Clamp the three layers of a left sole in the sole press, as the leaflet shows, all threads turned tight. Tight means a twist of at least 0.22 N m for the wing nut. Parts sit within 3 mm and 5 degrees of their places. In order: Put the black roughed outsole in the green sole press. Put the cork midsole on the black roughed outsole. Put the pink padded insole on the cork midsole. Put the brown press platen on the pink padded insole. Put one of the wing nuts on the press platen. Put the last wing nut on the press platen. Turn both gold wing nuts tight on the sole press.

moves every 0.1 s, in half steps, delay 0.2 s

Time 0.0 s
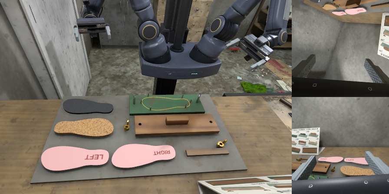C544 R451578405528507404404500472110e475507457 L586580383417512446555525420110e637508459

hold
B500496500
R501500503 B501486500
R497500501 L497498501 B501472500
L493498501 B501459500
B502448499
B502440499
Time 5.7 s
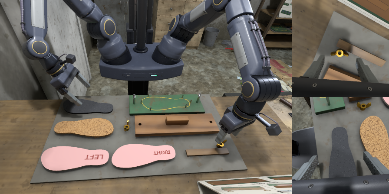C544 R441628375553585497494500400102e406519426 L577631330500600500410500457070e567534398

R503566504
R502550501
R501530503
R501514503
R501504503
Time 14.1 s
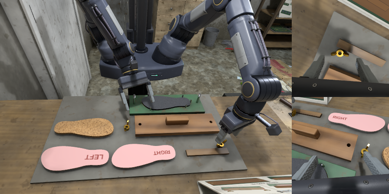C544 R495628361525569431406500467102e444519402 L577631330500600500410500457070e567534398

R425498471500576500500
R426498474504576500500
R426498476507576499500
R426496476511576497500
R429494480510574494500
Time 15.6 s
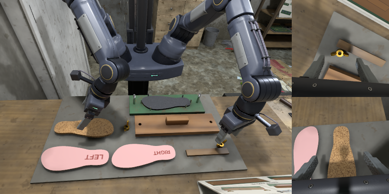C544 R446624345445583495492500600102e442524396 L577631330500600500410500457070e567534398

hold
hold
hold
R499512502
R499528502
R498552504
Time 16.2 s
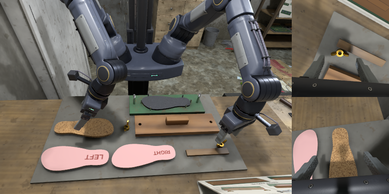C544 R445624345445583498496500600102e441525395 L577631330500600500410500457070e567534398

R500564504
R500566504
R498552504
R499532502
R499516502
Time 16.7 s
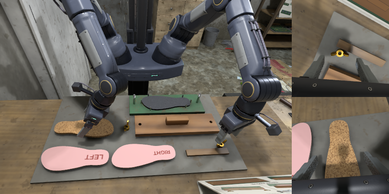C544 R445639345445583498496500600102e444532388 L577631330500600500410500457070e567534398

hold
hold
R501498503500500500465
hold
hold
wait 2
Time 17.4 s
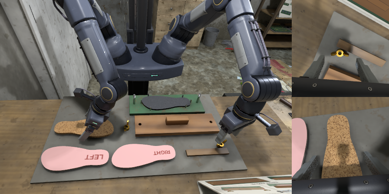C544 R445642345445583498496500600102e445533387 L577631330500600500410500457070e567534398

hold
hold
hold
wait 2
R502488501500496500500
R505472503500492500500
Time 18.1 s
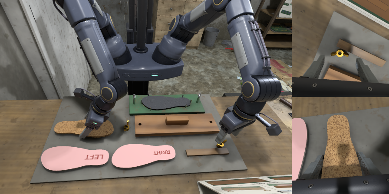C544 R445642345445583498496500600077e445533387 L577631330500600500410500457070e567534398

R519446508499478502500
R530426512499462506500
R547410514497442510500
R557408517495432513500
R567418520492424516500
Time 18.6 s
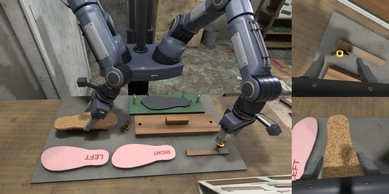C544 R451628347445581482469500595077e445523396 L577631330500600500410500457070e567534398

R569438519490424515500
R572460518488422514500
R574478519487422511500
R575490522487422507500
R575496524489422503500e480490521
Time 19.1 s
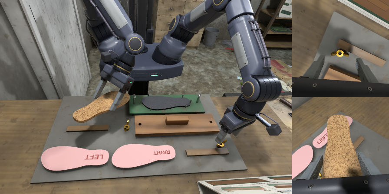C544 R469613351463571440415500553077e445513411 L577631330500600500410500457070e567534398

R576498527493422501500e474494515
R578498528496420500500
R579498531500422500500
R580500534504422500500
R576500536506424501500
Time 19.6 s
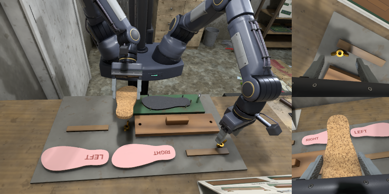C544 R490613358511567426401499484077e439511416 L577631330500600500410500457070e567534398

R575502538509422505500
R572500539511422508500
R571500540513422509500
R569502541512422511500
R569508541509420514500
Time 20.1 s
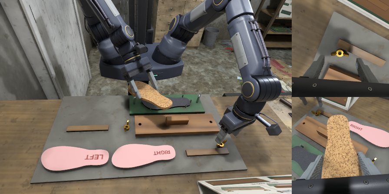C544 R507613367548573451429499429077e434510418 L577631330500600500410500457070e567534398

R567524540506424514500e558512463
R561544539504428514500e554530438
R548560533503440511500
R536566526502454505500
R520556518501472503500
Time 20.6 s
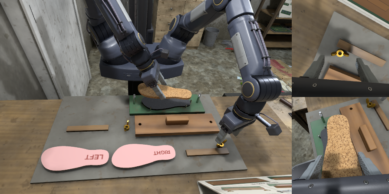C544 R526622378556583497495500400077e450514408 L577631330500600500410500457070e567534398

R507536508500488500500
R501516503
hold
hold
hold
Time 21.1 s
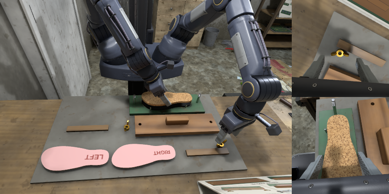C544 R528631380555583505508500400077e453520400 L577631330500600500410500457070e567534398

R494498503499500506500
R489500508499500511500
R488506510498500512500
R488516510499500511500
R499518506
R509514505
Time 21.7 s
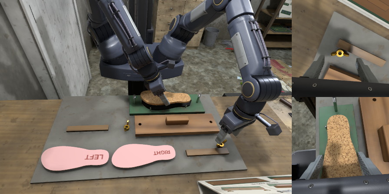C544 R527632381550587504508500400077e458518403 L577631330500600500410500457070e567534398

R514508503
R514506503499500497500
R508510502500500491500
R502512501501500489500
R499510502501500489500
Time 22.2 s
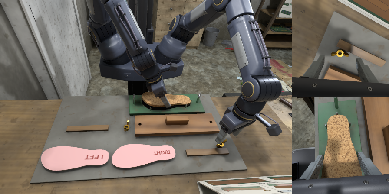C544 R529636382549587504508499400077e460521400 L577631330500600500410500457070e567534398

R499506502499500493521
R499504502500500496500
hold
hold
hold
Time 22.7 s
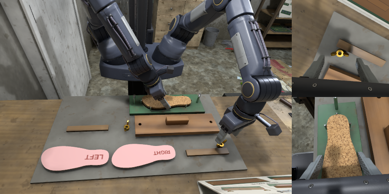C544 R529638382555583504508499400077e454525395 L577631330500600500410500457070e567534398

hold
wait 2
R496486500
R488472493
R469458477
R447454460500502500504
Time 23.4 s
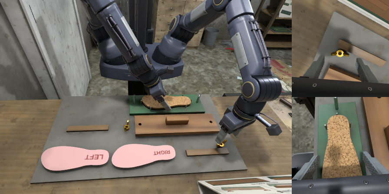C544 R529637382555583504508500400098e454524395 L577631330500600500410500457070e567534398

R423462441
R407476428
R398488418
R398496418
R395498417500502500500
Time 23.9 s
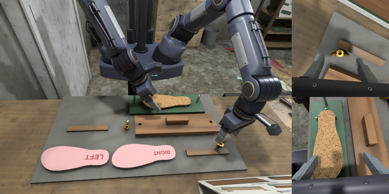C544 R511628367555583504507500400102e441519401 L577631330500600500410500457070e567534398

R396500419
R396498419
R399498421500502500500
R398498420
R399498421
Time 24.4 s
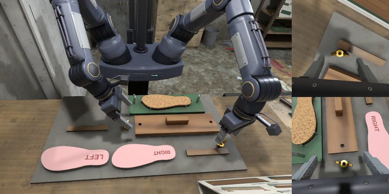C544 R484627345555583504507500400102e431525397 L577631330500600500410500457070e567534398

R400494419499502497500
R398490418
R403488423
R412486430
R438488451
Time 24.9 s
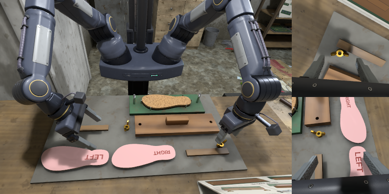C544 R457626324557582503505500400102e424538388 L577631330500600500410500457070e567533398

R458492468
R482496486
hold
hold
hold
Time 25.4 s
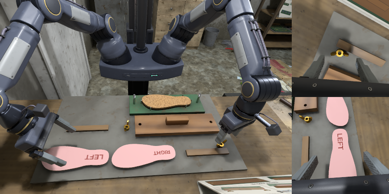C544 R445624314557582503505500400102e422545384 L577631330500600500410500457070e567533398

hold
hold
R504496502
hold
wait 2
R501512503
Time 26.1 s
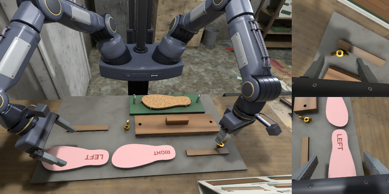C544 R445624314557582503505500400102e422545384 L577631330500600500410500457070e567533398

R501528503500502500500
R501552503
R501568503
R502568505
R503552504
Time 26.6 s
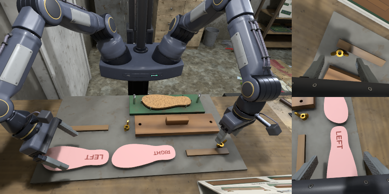C544 R445632314557582502504500400102e421547383 L577631330500600500410500457070e567533398

R501532503
R501516503
hold
hold
hold
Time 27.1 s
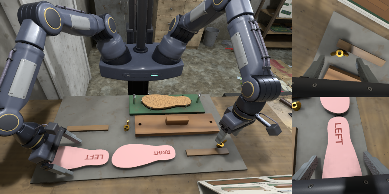C544 R446642314557582502504500400102e421553380 L577631330500600500410500457070e567533398

R499498502500500500465
hold
hold
hold
hold
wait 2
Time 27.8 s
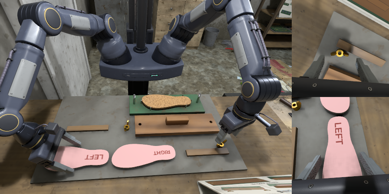C544 R445642314557582502504500400077e421553380 L577631330500600500410500457070e567533398

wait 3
R503490504
R508478506
R522458519
R539442532
R560428548
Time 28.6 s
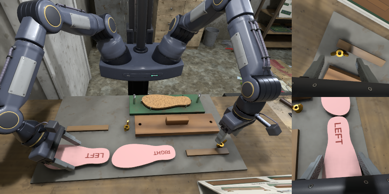C544 R447638315557582502504500400076e421549382 L577631330500600500410500457070e567533398

R576424561e517420548
R586434569500498500500e518424551
R587452571e522440544
R591472571
R590486573
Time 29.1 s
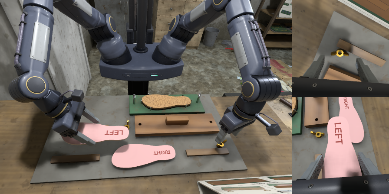C544 R464623329556583502505500400076e425532392 L577631330500600500410500457070e567533398

R590494573500498500500
R590496573
R590498573
R590500573501498498500
R588498572
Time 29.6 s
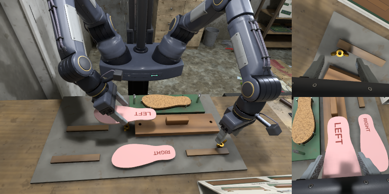C544 R491620349556583503505500400076e433520402 L577631330500600500410500457070e567534398

R590498573
R588498572
R589502571500498500500
R586512569
R577524564
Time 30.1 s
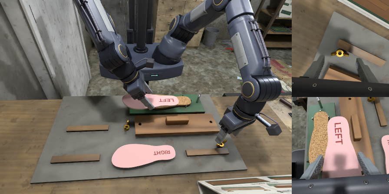C544 R512620366557582504506500400076e440517405 L577631330500600500410500457070e567534398

R561536551
R544542537
R523536521
R508526511
R500512504
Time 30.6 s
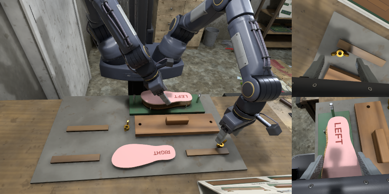C544 R529630379557582504507500400076e452520400 L577631330500600500410500457070e567534398

R499504502
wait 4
R497498501
hold
hold
hold
R493502505499500502500
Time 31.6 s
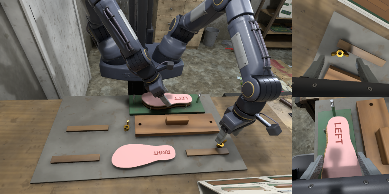C544 R529631379557582504507500400076e452521399 L577631330500600500410500457070e567534398

R488504510499500506500
R486508513499498506500
R489512512499498506500
R500514509500500504500
R512510504
R515506501499500497500
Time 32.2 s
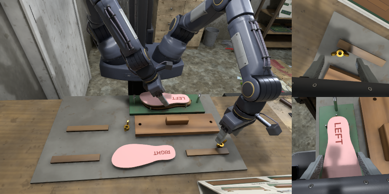C544 R526633381553585504508500400076e454520400 L577631330500600500410500457070e567534398

R511506501501500494500
R505504503501500494500
R501504503499500493521
hold
hold
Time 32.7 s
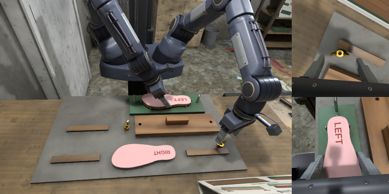C544 R529636382555583504508500400076e453524396 L577631330500600500410500457070e567534398

hold
hold
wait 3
R501490498
R504478493500500500460
R511462474500500500460
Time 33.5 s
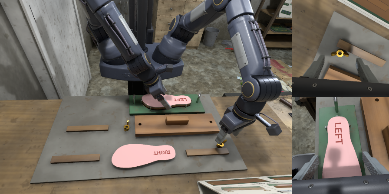C544 R529636382557582504508500400097e452524395 L577631330500600500410500457070e567534398

R521450452500500500460
R533440425500500500464
R542436409e533502502
R544438405
R539444414
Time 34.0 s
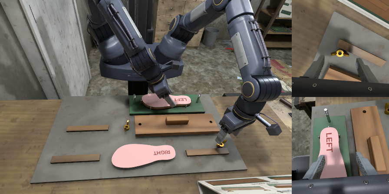C544 R535624369557582504508500400057e458520400 L577631330500600500410500457070e567534398

R529458438499500497500
R519472460
R507488483
R503494495
hold
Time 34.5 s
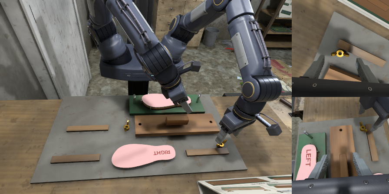C544 R542614352557582505508500400055e463523398 L577631330500600500410500457070e567534398

hold
R496510503
R492524502
R487546502
R484564500
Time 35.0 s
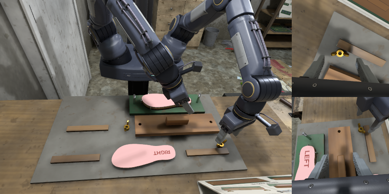C544 R543615352557582504508500400055e464524397 L577631330500600500410500457070e567534398

R481572501
R479572500
R484556500
R488542501
R495526502
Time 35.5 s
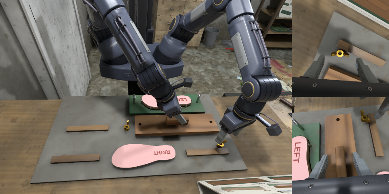C544 R539632351557582504508500400055e462532389 L577631330500600500410500457070e567534398

R496512503
hold
hold
R499498502500500500460
R499498502500500500460
